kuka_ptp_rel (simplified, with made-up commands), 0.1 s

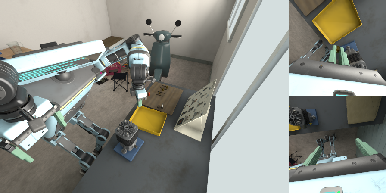R joints 28 131 47 115 -37 99 -130, 336 -272 1125, 0 0 -100, 0 -100 0, 110. L joints 152 30 -102 104 114 -87 109, 480 113 955, -1 0 -100, 63 -78 -1, 10. Torso joints 298. Base. Camera 677 -371 1484, -24 70 -67, 95 33 0

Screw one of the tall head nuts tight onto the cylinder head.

R: PTP_REL {A1 -0.03, A2 -0.02, A3 -0.03, A4 0.09, A5 -0.03, A6 -0.07, A7 0.03}
L: PTP_REL {A1 0.78, A2 -3.46, A3 0.32, A4 -2.27, A5 1.42, A6 0.08, A7 1.06}
L: GRIP(0.0)
